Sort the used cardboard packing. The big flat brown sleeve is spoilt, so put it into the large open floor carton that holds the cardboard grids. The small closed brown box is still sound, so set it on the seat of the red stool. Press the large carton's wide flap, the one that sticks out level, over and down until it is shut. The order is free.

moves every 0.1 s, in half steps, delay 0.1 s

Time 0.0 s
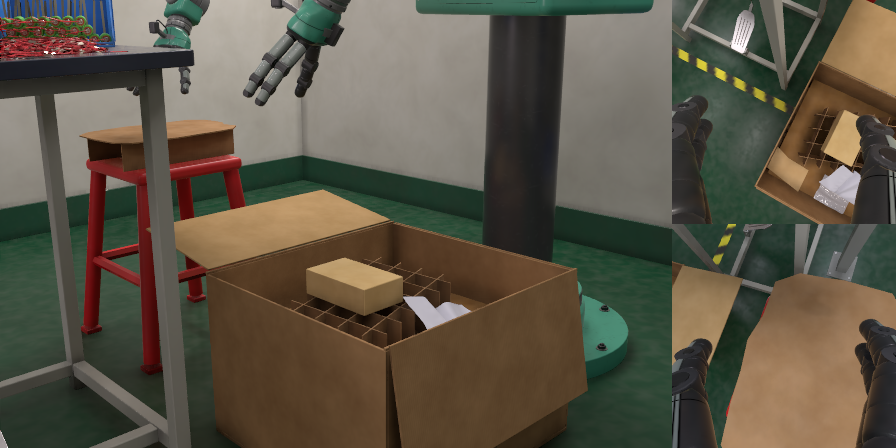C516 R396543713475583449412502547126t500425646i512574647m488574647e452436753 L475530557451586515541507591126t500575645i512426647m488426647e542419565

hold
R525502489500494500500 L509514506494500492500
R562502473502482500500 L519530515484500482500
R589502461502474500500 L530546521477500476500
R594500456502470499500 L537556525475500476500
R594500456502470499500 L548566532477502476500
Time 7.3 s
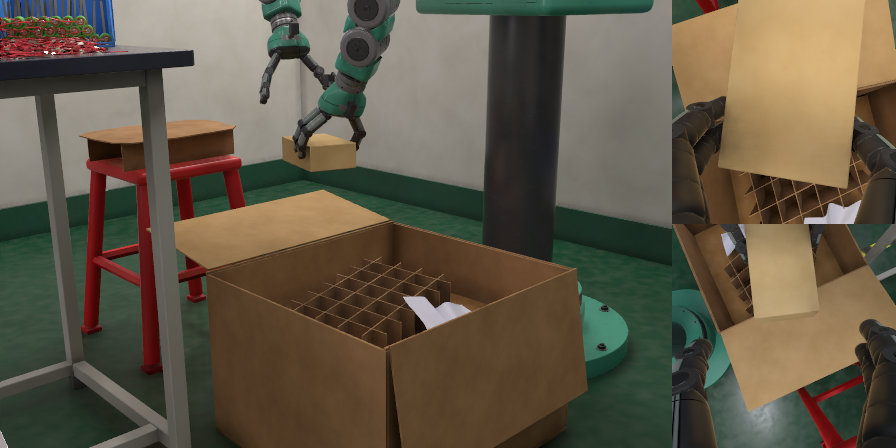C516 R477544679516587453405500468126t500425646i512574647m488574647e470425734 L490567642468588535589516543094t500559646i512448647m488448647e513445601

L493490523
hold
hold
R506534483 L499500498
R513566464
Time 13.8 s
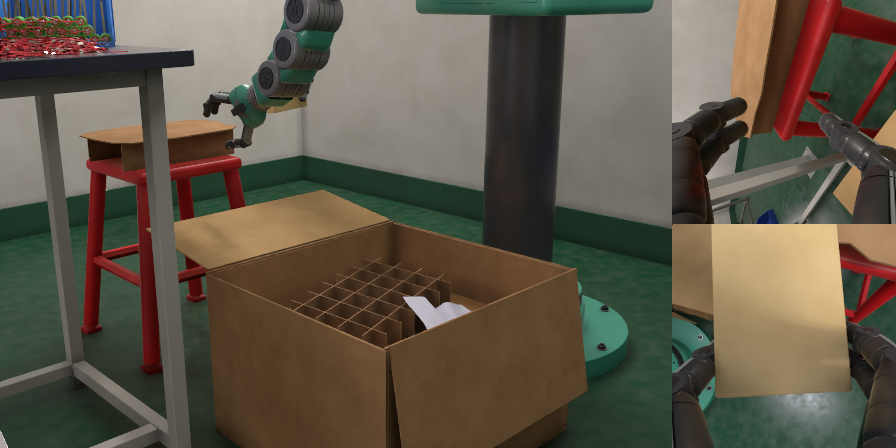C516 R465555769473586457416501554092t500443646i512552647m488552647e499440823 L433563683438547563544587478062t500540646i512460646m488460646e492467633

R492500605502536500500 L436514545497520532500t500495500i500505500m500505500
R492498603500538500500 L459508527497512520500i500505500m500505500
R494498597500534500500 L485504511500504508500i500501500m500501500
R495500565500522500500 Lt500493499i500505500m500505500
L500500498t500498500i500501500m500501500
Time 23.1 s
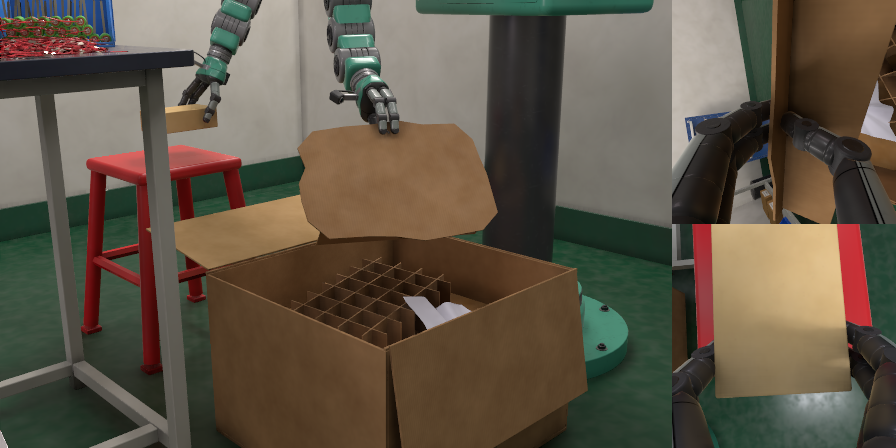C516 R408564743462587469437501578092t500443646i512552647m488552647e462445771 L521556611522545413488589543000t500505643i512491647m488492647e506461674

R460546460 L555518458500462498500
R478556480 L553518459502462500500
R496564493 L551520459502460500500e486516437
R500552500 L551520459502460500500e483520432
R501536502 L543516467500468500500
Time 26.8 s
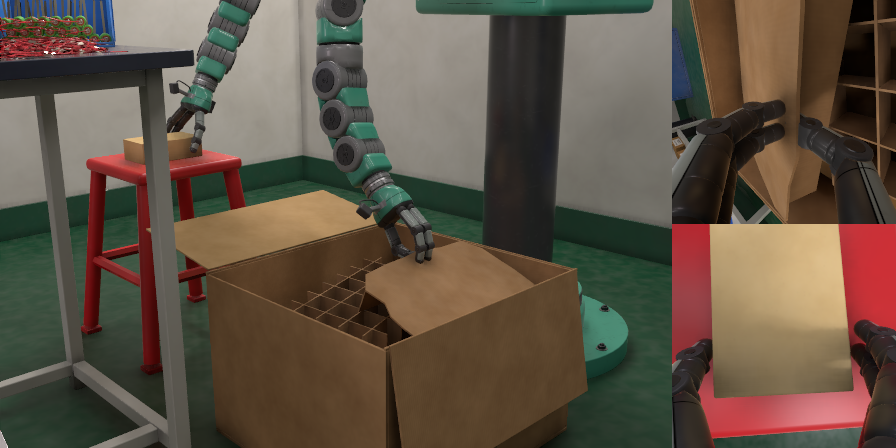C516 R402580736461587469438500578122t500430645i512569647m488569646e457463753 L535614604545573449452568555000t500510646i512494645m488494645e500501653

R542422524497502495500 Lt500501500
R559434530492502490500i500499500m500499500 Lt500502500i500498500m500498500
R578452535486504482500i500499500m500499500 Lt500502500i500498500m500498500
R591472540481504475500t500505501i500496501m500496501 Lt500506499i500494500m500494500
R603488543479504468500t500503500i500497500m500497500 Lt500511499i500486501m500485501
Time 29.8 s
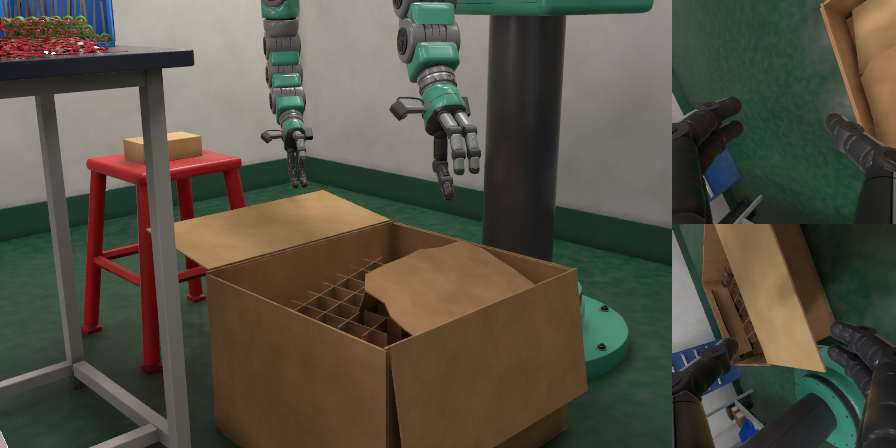C516 R476596724515562423488579561080t500451646i512548647m488548647e464489781 L541561537510581442487559580075t500547646i512455647m488455646e539442571

L514478423503516503500t500514500i500485500m500485500
L508490465t500516500i500482500m500482500
Lt500512500
Lt500509500m500492500
L500500502t500505500
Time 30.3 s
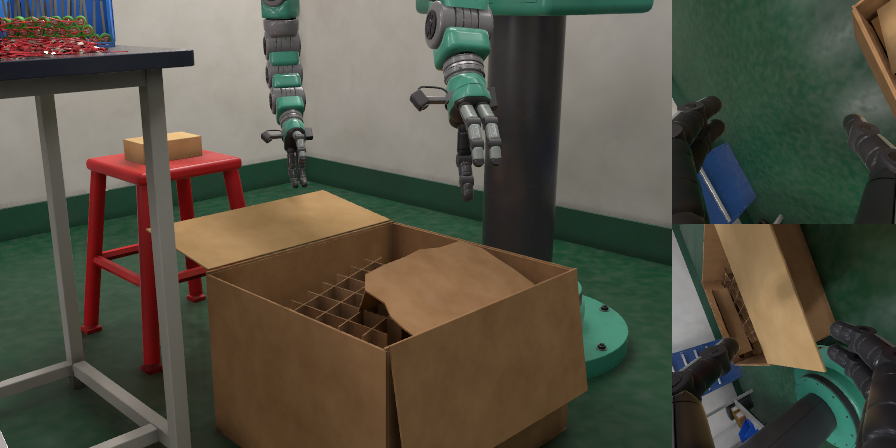C516 R476596724515562423488579561080t500451646i512548647m488548647e464489781 L544557521503582443496557582112t500565646i512436647m488436647e549437561

Lt500502500
hold
L498500501t500499500
hold
hold
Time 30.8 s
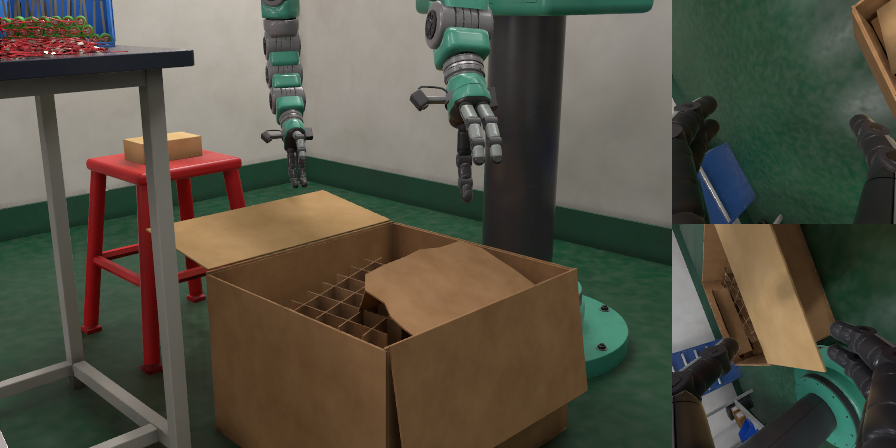C516 R476596724515562423488579561080t500451646i512548647m488548647e464489781 L544557521503582443496557582119t500569646i512434647m488432647e549437561

hold
R500540482
R501574461
R513566445
R522532443
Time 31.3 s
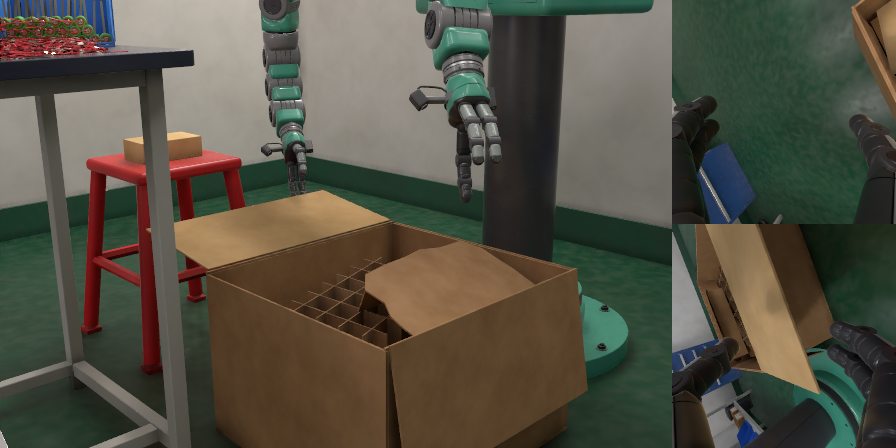C516 R476605718516561423488579560080t500451646i512548647m488548647e464497775 L544557521503582443496557582118t500569646i512434647m488432647e549437561

R526508442
R527490445
R522462460
R516436475
R517422479498498500500
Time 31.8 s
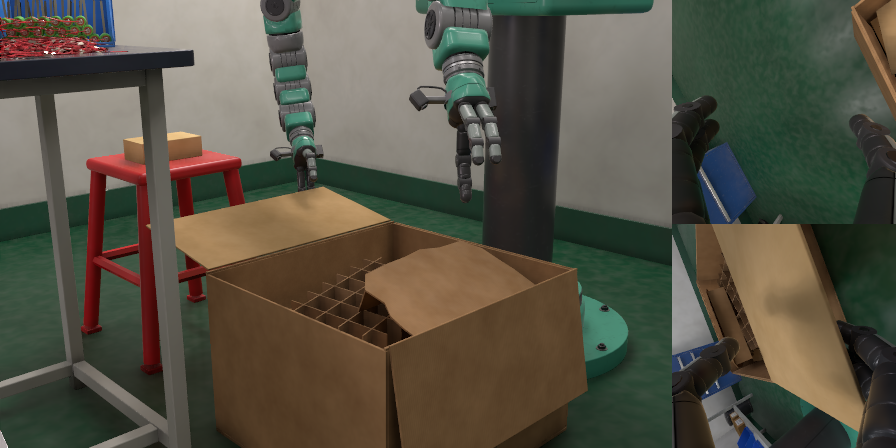C516 R483602706515562423488578561080t500451646i512548647m488548647e465498763 L544557522503582443496557582118t500569646i512434647m488432647e549437561

R518416477
R528414468499496498500
R537412457
R546416445500494498500
R553424439500494500500
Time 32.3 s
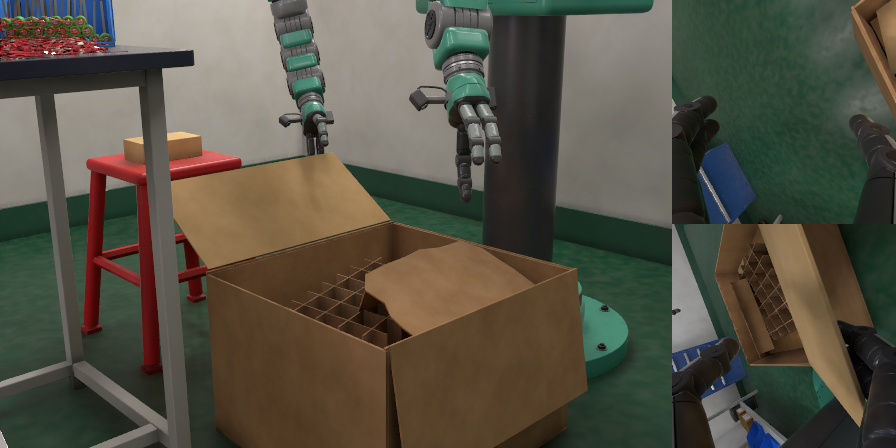C516 R490580697515562423487578561081t500451646i512548647m488549647e466478765 L544557521503582443496557582118t500569646i512434647m488432647e549437561

R555432433500494500500m500498500
R560440430500494498500
R563448424500492498500
R566458421
R571472418502494499500m500498500e537496449
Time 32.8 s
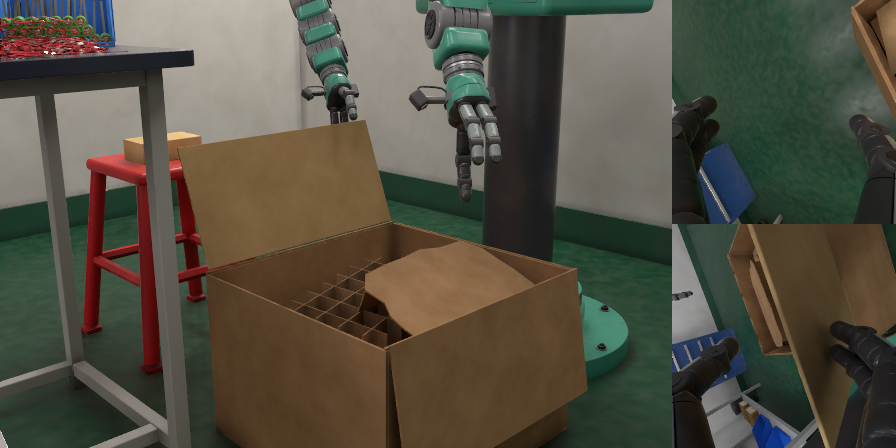C516 R506564679519564425484577562080t500451646i512548647m488549646e474466759 L544557521503582443496557582118t500569646i512434647m488432647e549437561

R571482416502494500500e531502429
R573498418504494501500e523506409
R573508417504496501500m500498500e517508383
R573522418504496501500m500498500e515508349
R568536421504494501500e527512342
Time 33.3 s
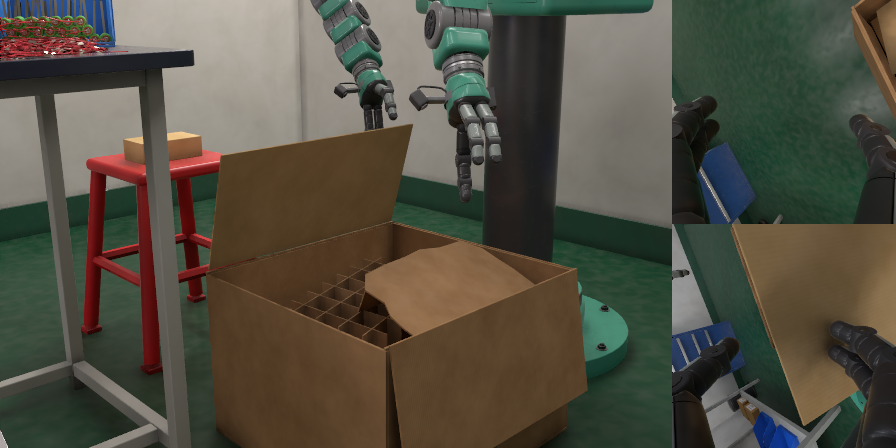C516 R525563658522566429481575564080t500451646i512548647m488548646e482466739 L544557521503582443496557582118t500569646i512434647m488432647e549437561

R563548426504496501500e543522350
R558558429505498503500
R553570439507498504500m500501500
R549578442505498503500
R542586450505498503500
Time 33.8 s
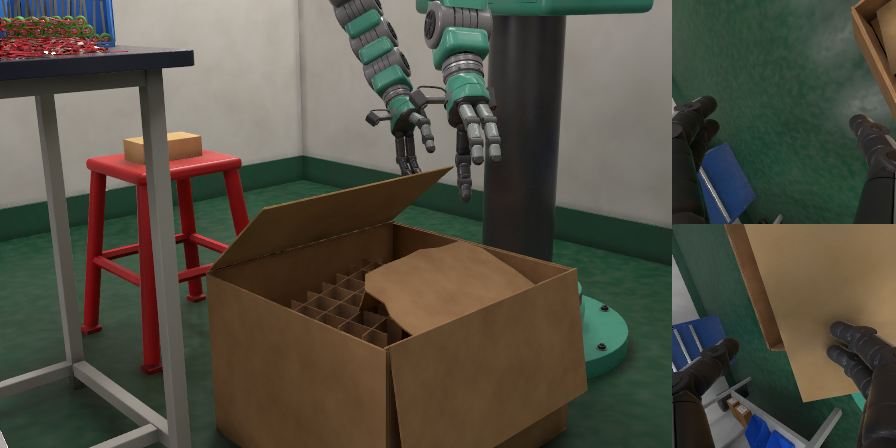C516 R541577640525570433477571566080t500451646i512548647m488547646e494471698 L544557522503582443496558582118t500569646i512434647m488432647e549437561

R535590457507498506500
R528586468507498506500
R518580475505500505500
R511566486
R506550491503502503500
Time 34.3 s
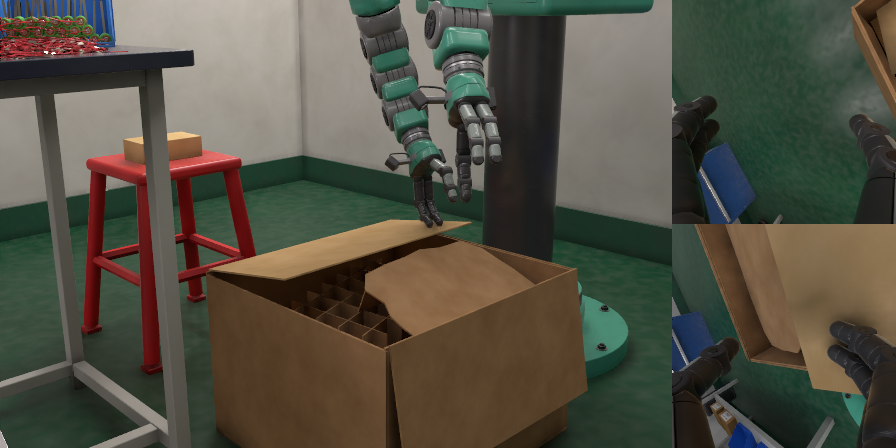C516 R549599630525574437473568569080t500451646i512548647m488548646e515485670 L544557521503582443496557582118t500569646i512434647m488432647e549437561

R505540495
R503532497504502501500
R500520498
hold
Ri500505500m500504501
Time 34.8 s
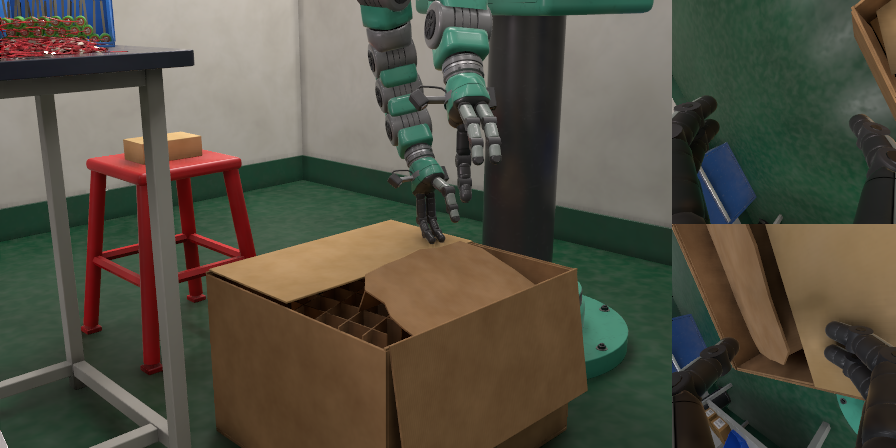C516 R550607630524576439473565571076t500451646i512544646m488544646e522492664 L544557522503582443496557582118t500569646i512434647m488432647e549437561

Ri500506500m500505501
R500502498i500507500m500506501
R498472500
R497438503i500507501m500507501
R493418511498500500500t500495500i500507500m500507500
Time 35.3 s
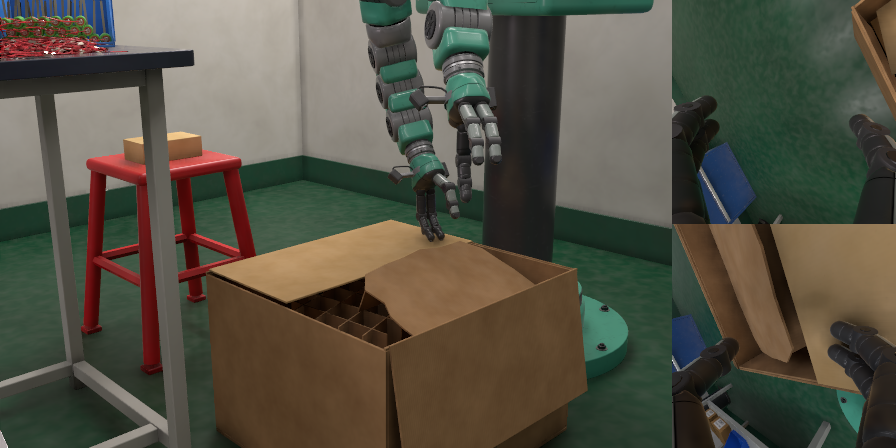C516 R550603630523576439473565571081t500451646i512549646m488549647e522490665 L544557521503582443496557582118t500569646i512434647m488432647e549437561

R493418523t500497500i500501500m500501500
R488420526t500493500i500505500m500505500e432438572
R488422532t500498500i500501500m500501500
R487422530t500493500i500506500m500506500e435448585
R488422532t500498500i500501500m500501500e441452583
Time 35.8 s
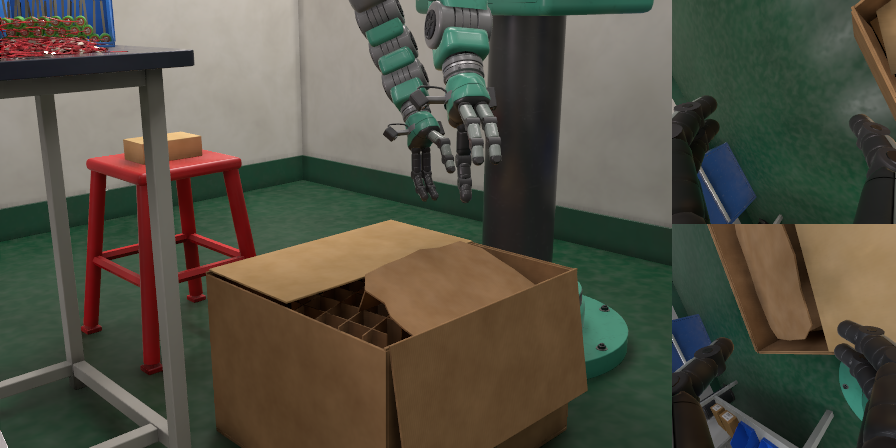C516 R548582636522576439473565571092t500445646i512555647m488555647e507473682 L544557521503582443496557582118t500569646i512434647m488432647e549437561

R484422531t500493500i500506500m500506500e445452577
R486422532t500498500i500501500m500501500
R487422530t500494500i500506500m500507500
R491424531t500491500i500510500m500511500
R493450521t500488500i500512500m500515499
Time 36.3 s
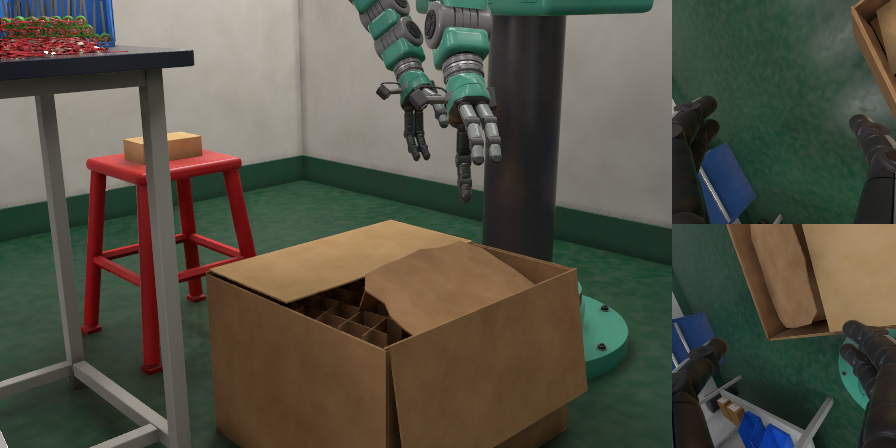C516 R544562644522576439473565571106t500438646i512561647m488561647e495460699 L544557521503582443496557582118t500569646i512434647m488432647e549437561

Ri500511499
R496498501t500494500
R498500501i500503500
hold
hold
